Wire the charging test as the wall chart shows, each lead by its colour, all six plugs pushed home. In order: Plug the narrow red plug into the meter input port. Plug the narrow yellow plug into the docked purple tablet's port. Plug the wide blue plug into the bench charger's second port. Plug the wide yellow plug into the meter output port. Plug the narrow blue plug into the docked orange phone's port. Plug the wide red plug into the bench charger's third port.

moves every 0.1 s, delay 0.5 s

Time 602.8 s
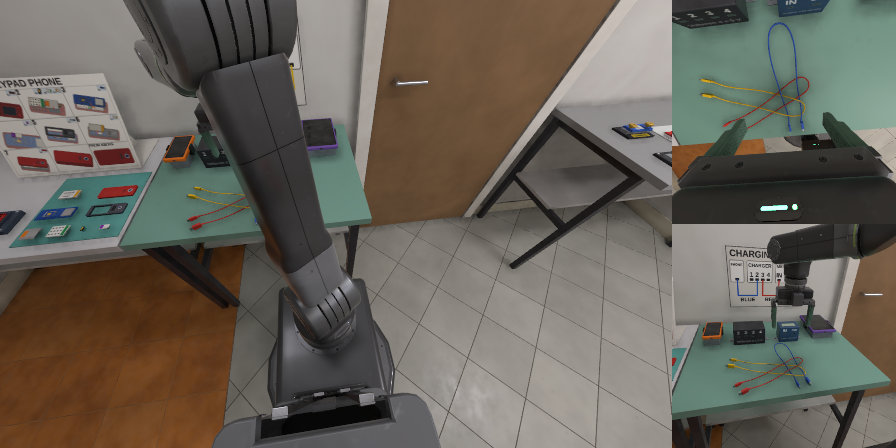C553 R431599385500600500599500513110e475510309

R491502486500483500460
R486503480500475500460
R483504475500469500500
R481505471500465501460
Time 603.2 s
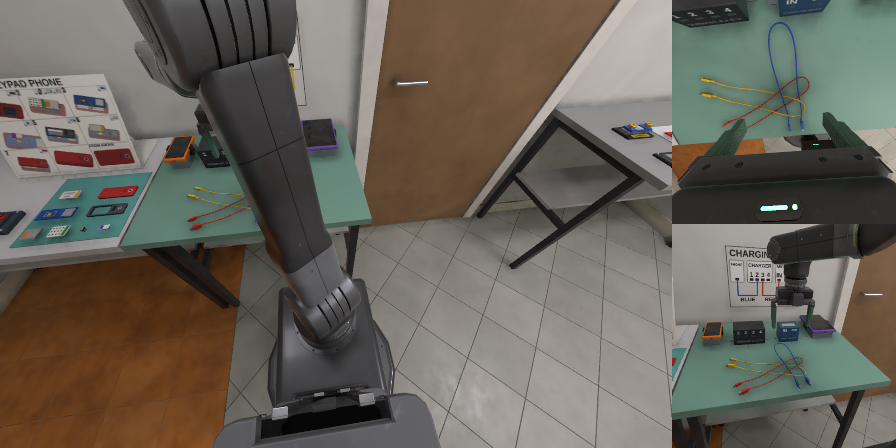C553 R430599383500600500599500517110e475510309

R480505470500463501460
R480505470500463500460
R479505471500463500460
R479506471499463500500
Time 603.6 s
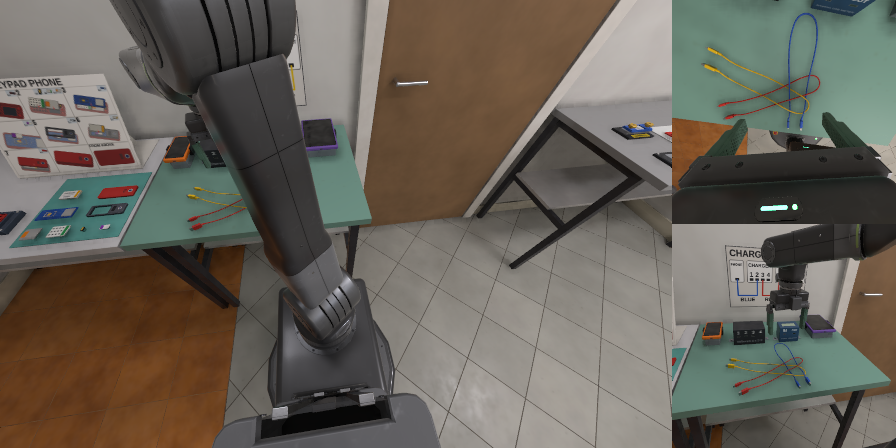C553 R425601376501600500587499549087e476510305

R480506471499463500500
R480505471500463500500
R480505470500463501500
R480505471499464501500
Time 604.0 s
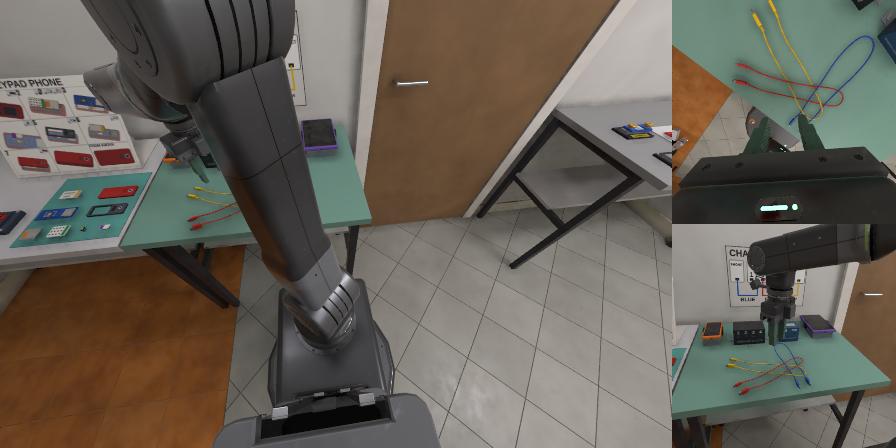C553 R415603363500600501546499589022e475509301

R482504474499467500500
R485504478500472500500
R490503484500480501500
R494501491499488501500
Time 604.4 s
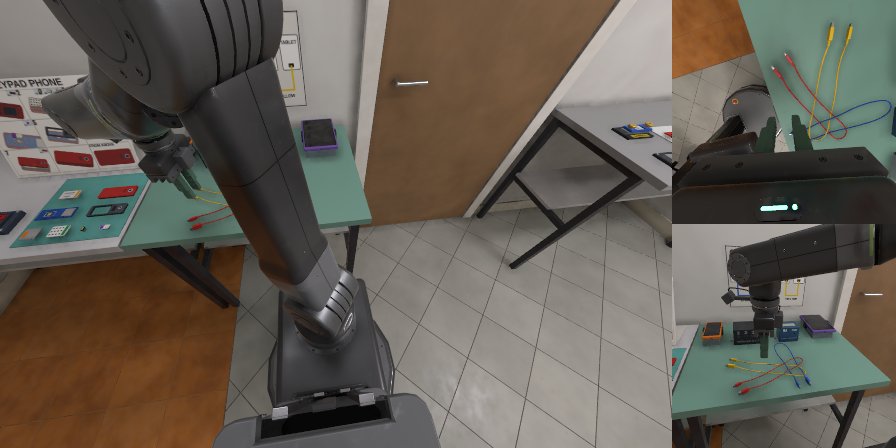C553 R406606350500600501490499600022e474509299

R498500496499495500500
R500500499500499500500
hold
hold
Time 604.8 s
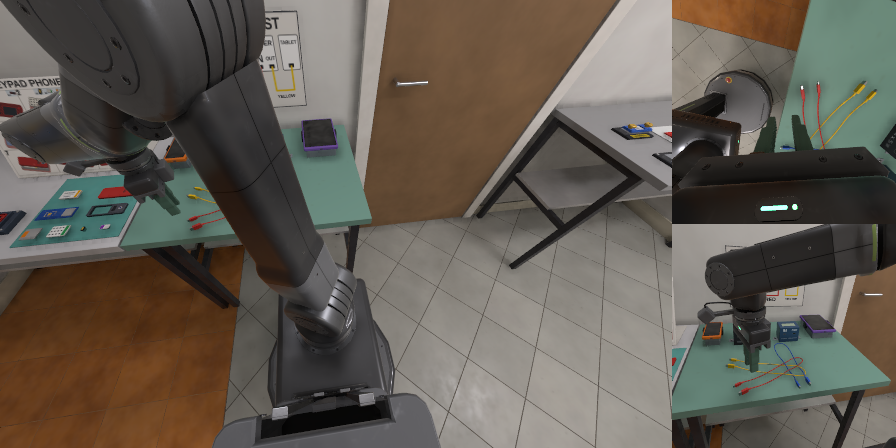C553 R399608339500600500448500586022e472510297

hold
hold
R502499500
hold
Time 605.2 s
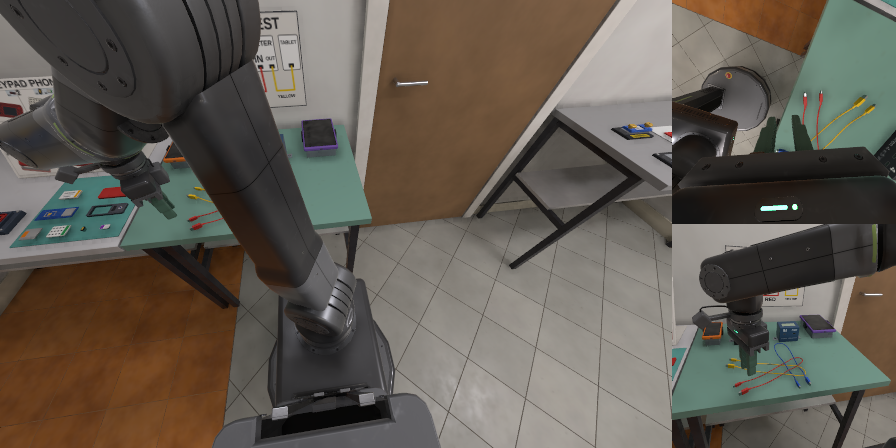C553 R398608339500600500446500584022e471510297

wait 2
R498504506
R494511512
R487521521
R482529528500499500500
R479533532
R480531531
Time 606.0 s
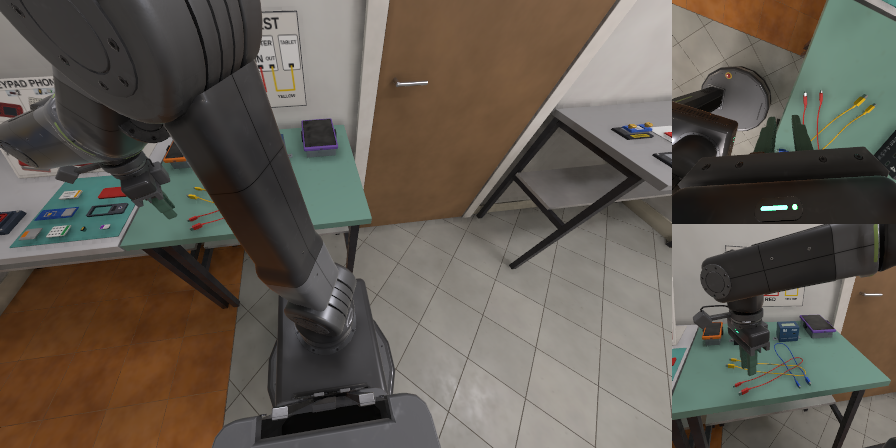C553 R398608339500600500446500584022e470510298

R486523523
R492514514501499501500
R497506506
hold
